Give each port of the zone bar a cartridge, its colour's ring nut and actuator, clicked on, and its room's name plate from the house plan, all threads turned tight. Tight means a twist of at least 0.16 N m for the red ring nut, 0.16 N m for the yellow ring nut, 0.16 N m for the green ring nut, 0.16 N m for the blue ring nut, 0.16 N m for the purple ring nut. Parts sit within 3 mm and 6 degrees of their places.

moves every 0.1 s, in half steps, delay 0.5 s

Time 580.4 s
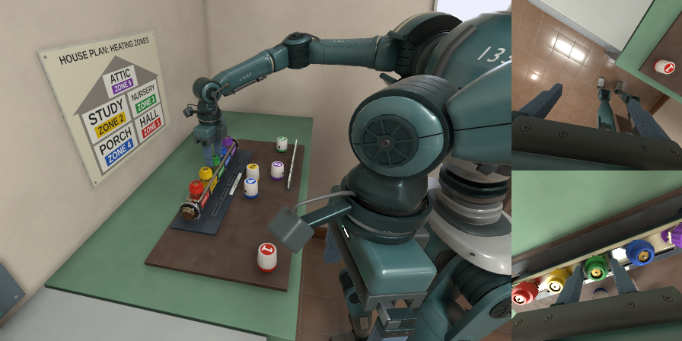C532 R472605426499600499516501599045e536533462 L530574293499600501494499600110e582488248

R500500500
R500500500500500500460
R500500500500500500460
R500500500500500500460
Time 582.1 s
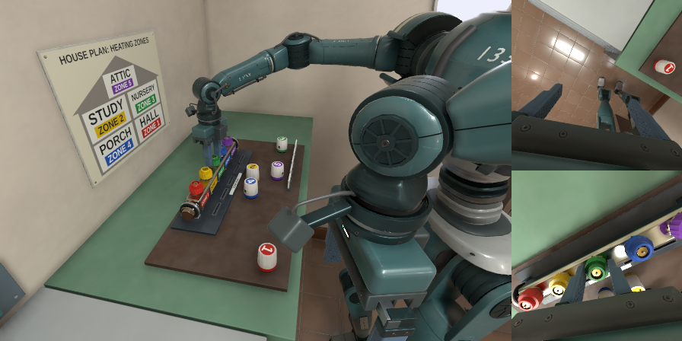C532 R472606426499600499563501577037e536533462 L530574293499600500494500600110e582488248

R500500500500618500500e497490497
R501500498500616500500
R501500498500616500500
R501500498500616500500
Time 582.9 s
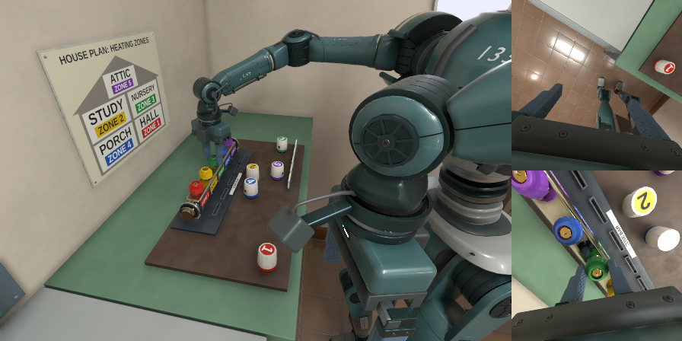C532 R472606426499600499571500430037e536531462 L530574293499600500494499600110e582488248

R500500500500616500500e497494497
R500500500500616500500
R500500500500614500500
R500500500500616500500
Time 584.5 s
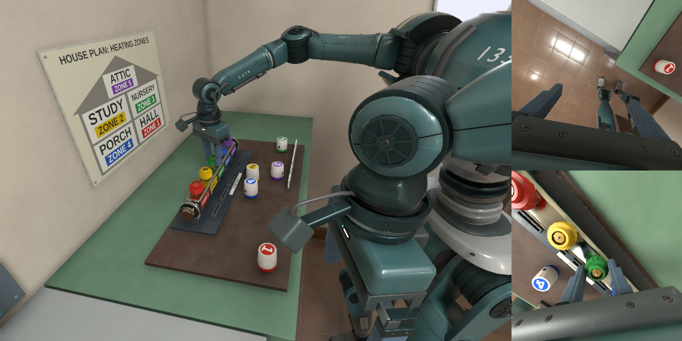C532 R472606426499600499428500570037e535528461 L530574293499600500494500600110e582488248

hold
R500500500500492500500
R500500500500456500500
R500500500500414500500
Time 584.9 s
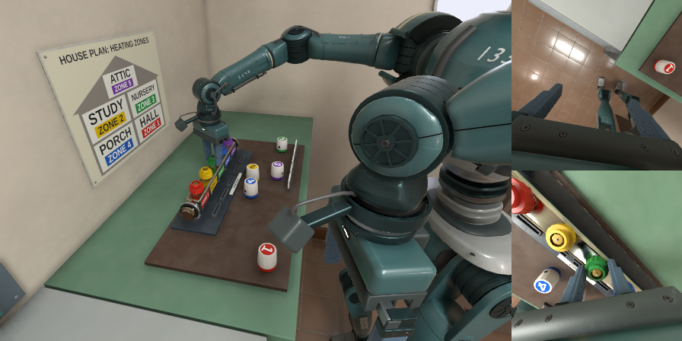C532 R472606426499600499429500570045e535528461 L530574293499600500494499600110e582488248

R500500500500392500500
R500500500500386500500
R502500501500388500500
R502500501500388500500
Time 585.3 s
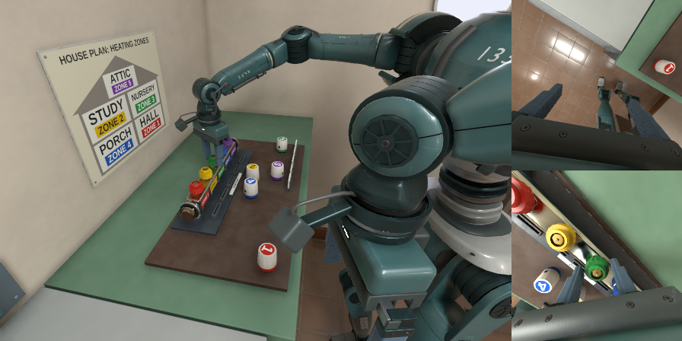C532 R472606426499600499425500566046e535529461 L530574293499600500494499600110e582488248

R500500500500388500500
R500500500500386500500e500498500
R500500500500388500500
R500500500500388500500
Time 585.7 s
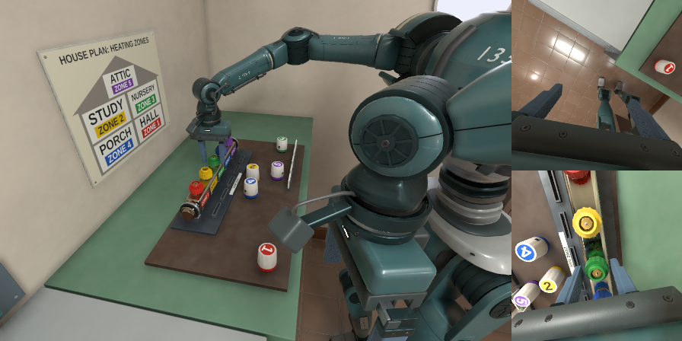C532 R472606426499600499400499495046e536530462 L530574293499600500494499600110e582488248

R500502500500386500500
R500500500500386500500
R500500500500388500500
R500500500500386500500
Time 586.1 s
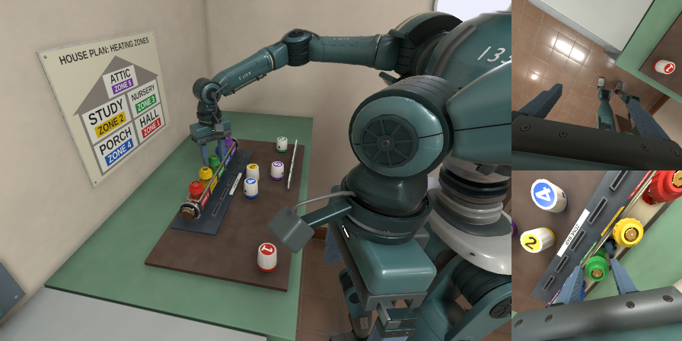C532 R472606426499600500434499425046e536530462 L530574293499600500494499600110e582487248

R500500500500386500500
R500500500500388500500
R499500502500388500500e500494500
R499500502500386500500
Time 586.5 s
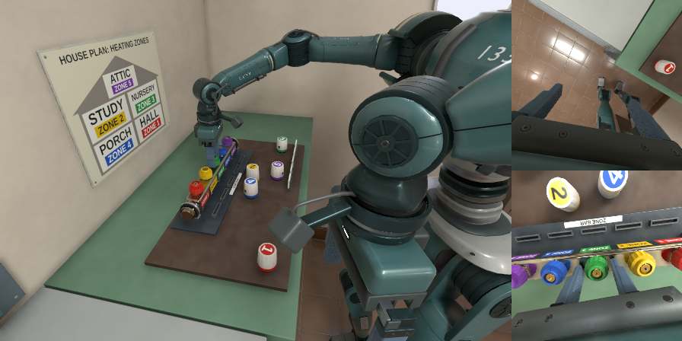C532 R472606426499600500509500400046e536531462 L530574293499600500494500600110e582487248

R498498499500386500500
R500500500501388498500
R500500500500386500500
R500500500500392500500
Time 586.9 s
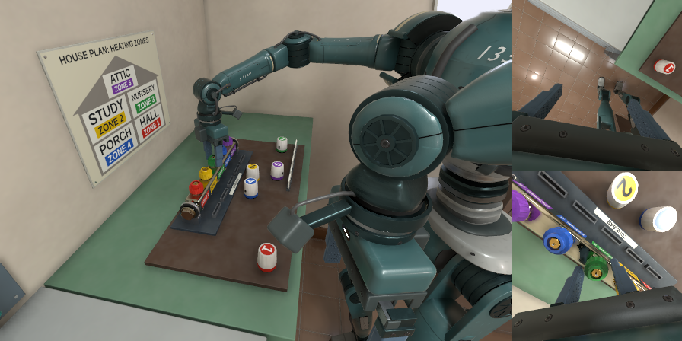C532 R472606426499600500579501438046e536532462 L530574293499600500494500600110e582487248

R500500500500432500500
R498500499500474500500
hold
hold
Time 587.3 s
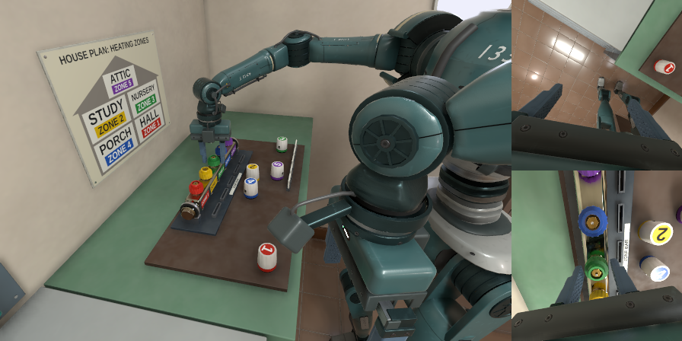C532 R472606426499600500599501515046e536532462 L530574293499600500494499600110e582487248

R502500501500502500460
R502500501500500500460
R500500500500500500460
hold
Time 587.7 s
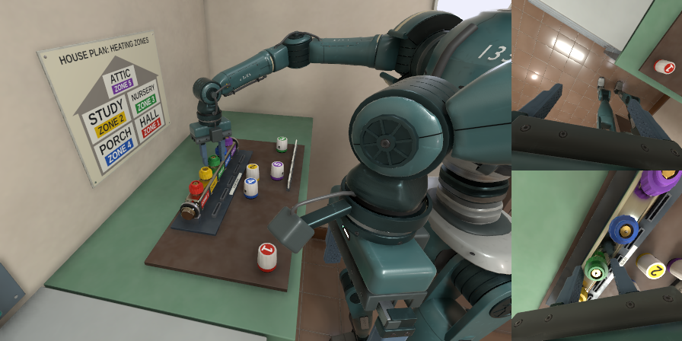C532 R472606426499600500585501553046e536532462 L530574293499600500494500600110e582487248

R500500500500508500500
R500500500500546500500
R500500500500588500500
R500500500500612500500
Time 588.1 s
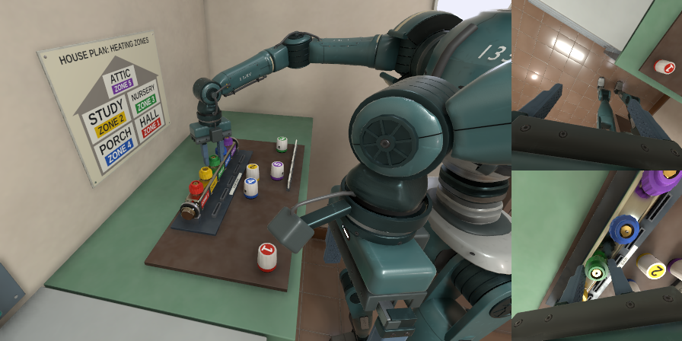C532 R472606426499600499585501553037e536532463 L530574293499600500494499600110e582487248

R500500500500616500500e497494497
R500500500500616500500
R502500501500616500500
R500500500500618500500
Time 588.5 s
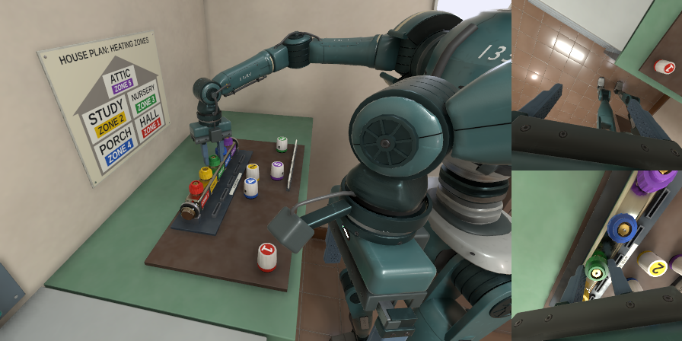C532 R472606426499600499594501534037e536532462 L530574293499600500494499600110e582487248

R500500500500618500500
R501500498500616500500
R501500498500616500500e502494501
R501500498500616500500
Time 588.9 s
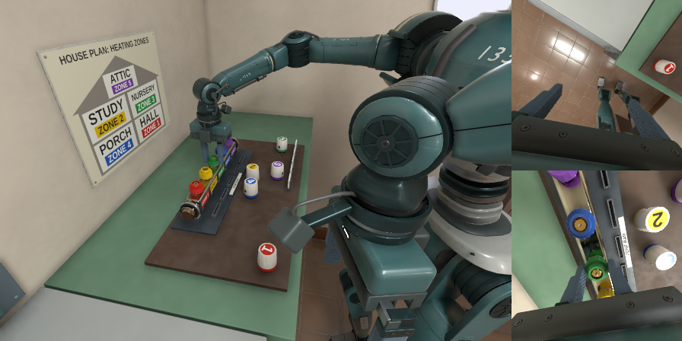C532 R472606426499600500589501454037e536532462 L530574293499600500494500600110e582488248

R501500498500616500500
R501500498500616500500
R501500498500616500500e502490501
R501500498500616500500
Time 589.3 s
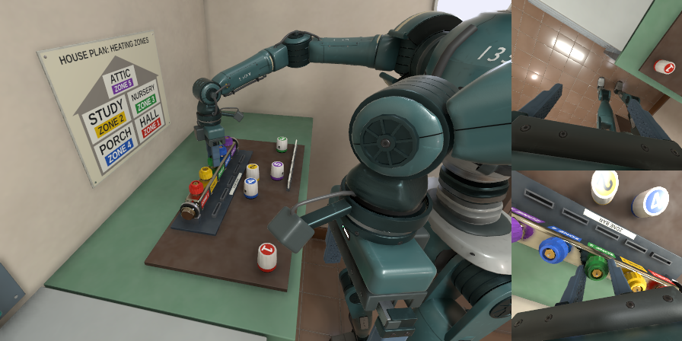C532 R472606426499600500524500403037e536531462 L530574293499600500494500600110e582487248

R501500498500612500500
R501500498500596500500
R501500498500576500500
R501500498500556500500
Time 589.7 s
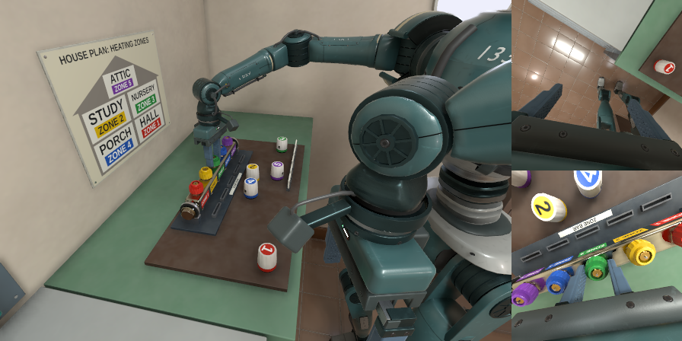C532 R472606426499600499445499417037e536531462 L530574294499600500494500600110e582488248

R501500498500540500500
R501500498500522500500
hold
hold
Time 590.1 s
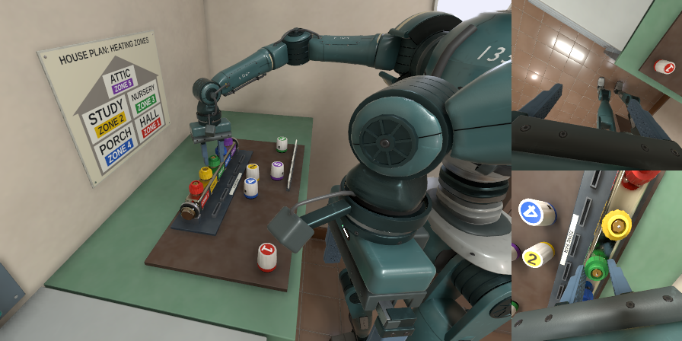C532 R472606426499600499403499475037e536530462 L530574294499600500494500600110e582488248

R501500498500502500517
hold
hold
R499500502
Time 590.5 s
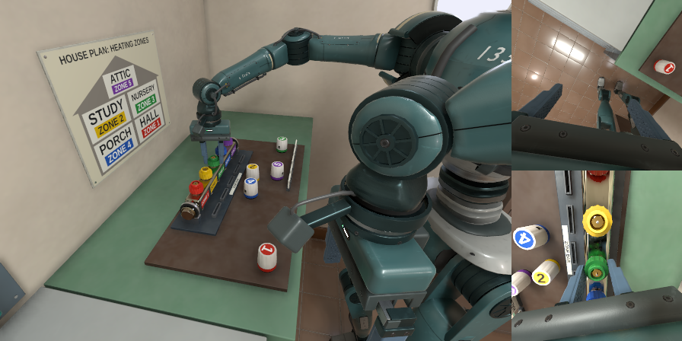C532 R472606426499600499400499499037e536530462 L530574294499600500494500600110e582488248

hold
hold
hold
R500494500
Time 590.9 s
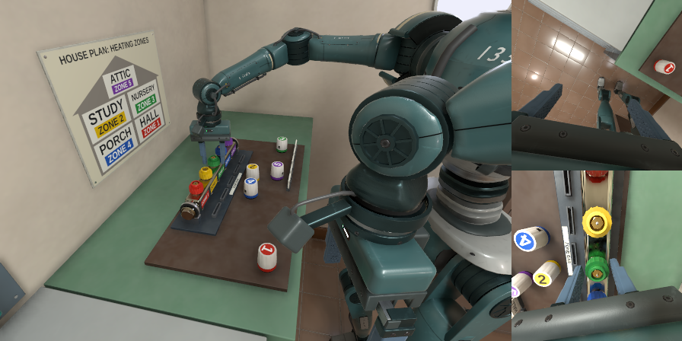C532 R472606426499600499400499499053e536530461 L530574293499600500494499600110e582488248

R500486500500496500500
R500476500500482500500
R500472500500462500500
R506474495500438500500
R513480493500420500500
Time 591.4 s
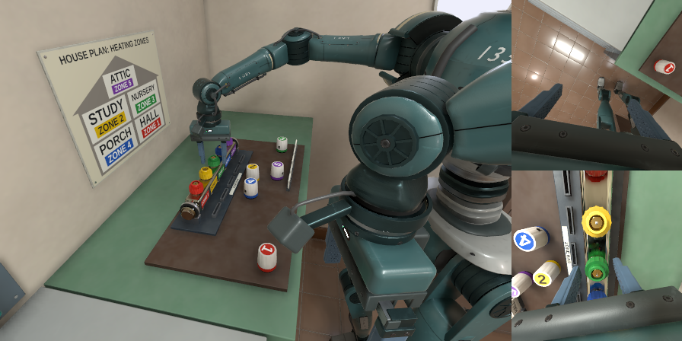C532 R472606426499600499400499500054e536530462 L530574293499600500494499600110e582488248

R523486488500410500500
R530494484501410498500e507490511
R536502480501410498500e507492511
R541508477500410500500e508494513
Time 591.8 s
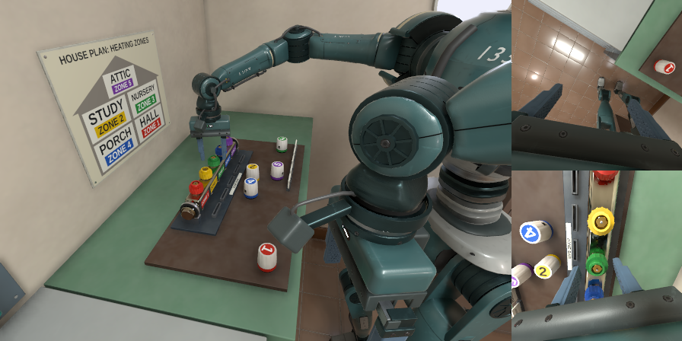C532 R472601426499600499402499481054e536528463 L530574293499600500494499600110e582488248

R545510476500410500500e510504516
R545510476500408500500e508504513
R545512476499410497500e507506511
R543514476499412497500e506502508
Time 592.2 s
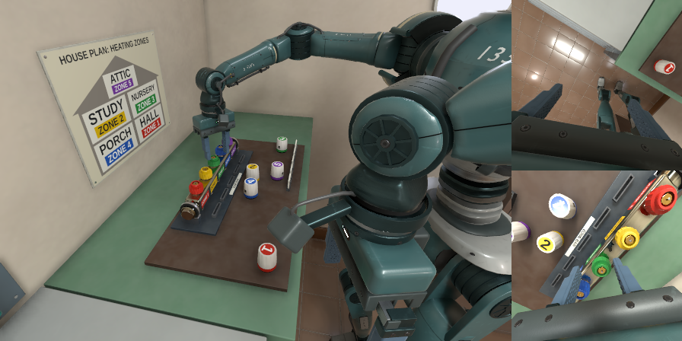C532 R477599423500600500432500426054e538526465 L530574293499600500494500600110e582488248

R543514476500410500500
R543514476500408500500
R540516479498410499500
R535516482498414499500
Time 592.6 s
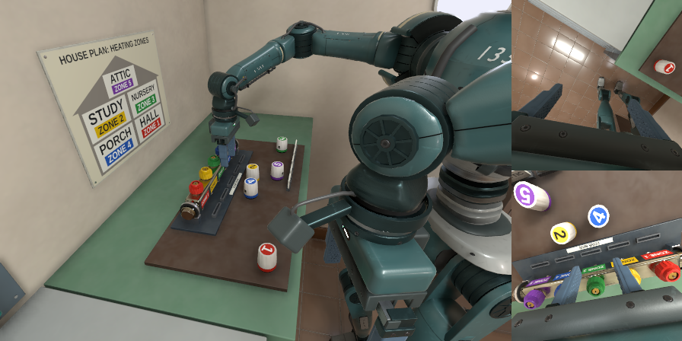C532 R487601418499600500492500400054e540526468 L530574293499600500494499600110e582488248

R528518486500428500500
R520518490500448500500
R511516493500472500500
R503514497
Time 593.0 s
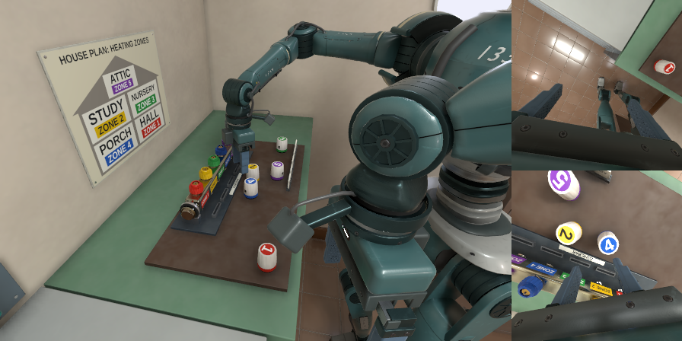C532 R496604413499600500554501416054e541527470 L530574293499600500494499600110e582487248

R500512500
R500508500
R500504500
R500502500
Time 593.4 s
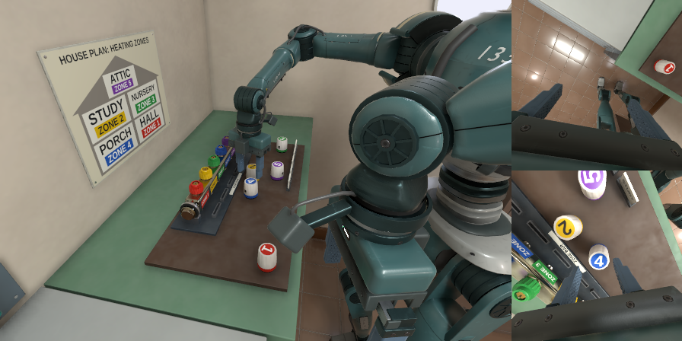C532 R501608410499600500586501449054e541529470 L530574293499600500494499600110e582487248

hold
hold
R500516500e495498494
R500530500e494506492
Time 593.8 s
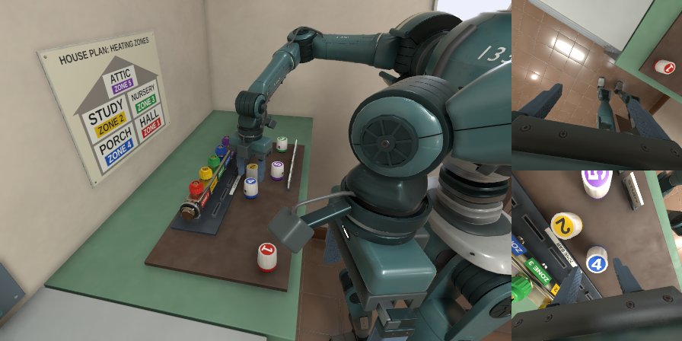C532 R501610410499600500587501451054e541530469 L530574293499600500494500600110e582487248

R498540499
R498542499
R499534497
R501522498
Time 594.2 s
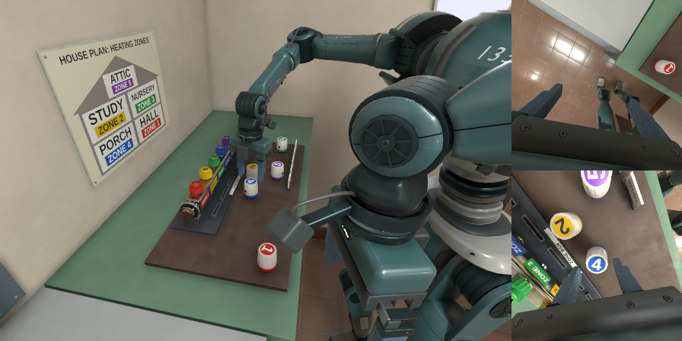C532 R501611410499600500587501450054e541530469 L530574293499600500494500600110e582488248

hold
hold
hold
R500500500498500499460
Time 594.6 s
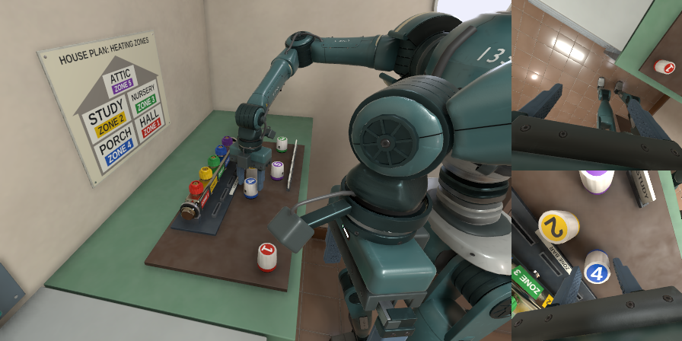C532 R501619410499600500587501450054e539534467 L530574293499600500494500600110e583488248

R500500500498500499460
R499500502500500500460
R500500500500500500460
R500500500500500500490
R500500500500500500490
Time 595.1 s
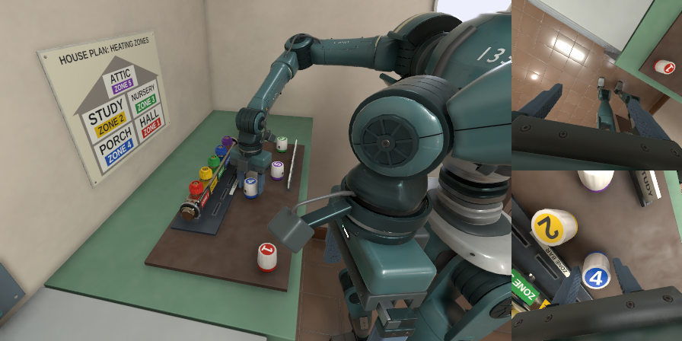C532 R501620410499600500587501450054e540534467 L530574293499600500494499600110e583488248

R499494502500500500490
R497482503
R491466508500490500500
R486452517500472500500
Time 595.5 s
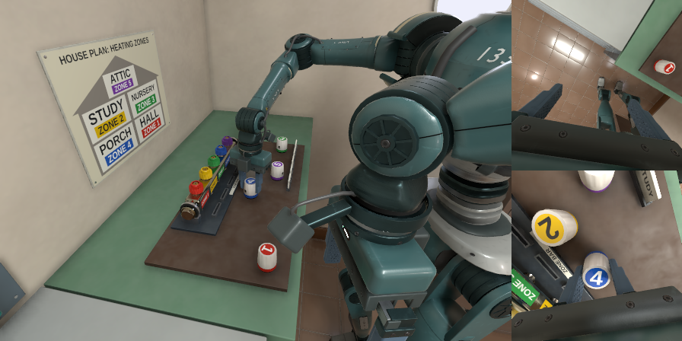C532 R501620410499600499587500451041e540534467 L530574293499600500494500600110e583488248

R478444531501448498500
R468444542501424498500
R462450549500412500500
R458454554500408500500
R459458558500406500500e509484511
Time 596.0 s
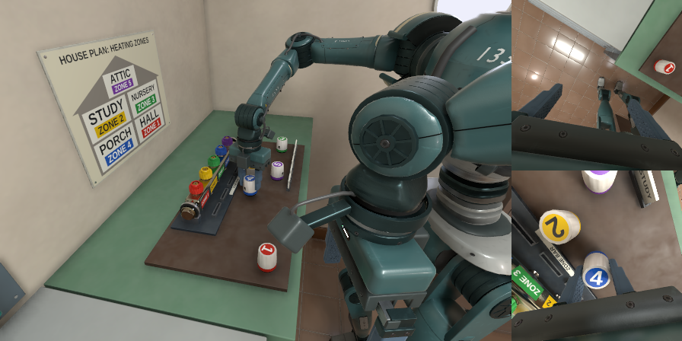C532 R500616411499600499589500455041e541531469 L530574293499600500494499600110e583488248

R457458558500406500500e508484509
R457460558500404500500e506486506
R457462556500404500500e503492503
R458462554500414500500e502492501
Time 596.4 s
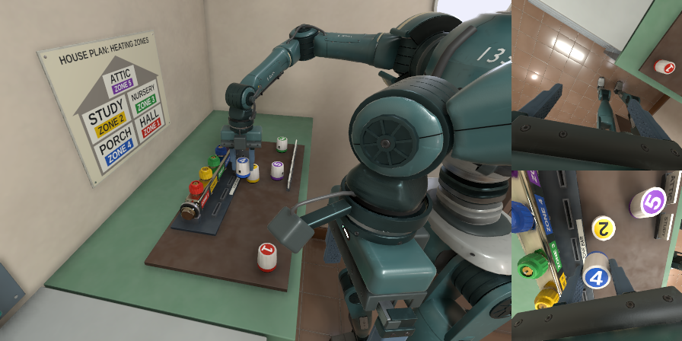C532 R493604420500600499600500508041e544527473 L530574293499600500494499600110e583488248

R460466553500432500500e499492497
R468480542500458500500
R478498529500480500500
R489512513
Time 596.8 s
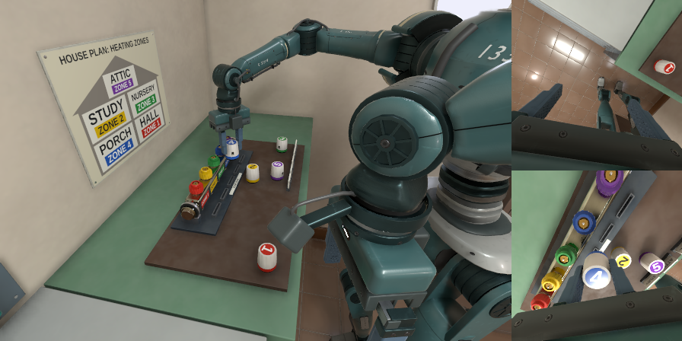C532 R484596432500600499573501569041e545525474 L530574293499600500494500600110e582488248

R496516505
R499512502
R500506500
hold
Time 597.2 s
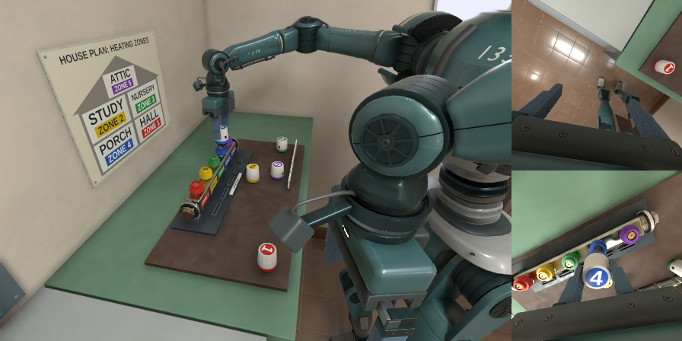C532 R477590442500600499539501592041e544524473 L530574293499600500494499600110e582487248

hold
R500504500
R502512501
R502516501
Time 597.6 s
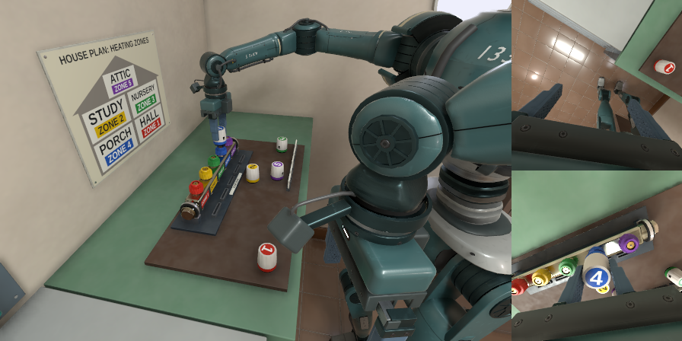C532 R476593443500600499538501593041e544525473 L530574293499600500494499600110e582487248

R500516500
R500518500
R500518500
R500520500
